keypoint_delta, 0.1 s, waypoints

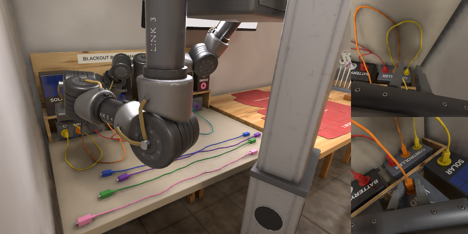R -328 283 846, -64 73 23, -73 -50 -46, 25. L -315 313 629, -34 85 41, -85 -9 -52, 25. Base. Camera 437, 1 38 93, 100 -2 0

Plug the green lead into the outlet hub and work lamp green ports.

R516485490502501497501502497 L504503504495501492491500497 B500500500
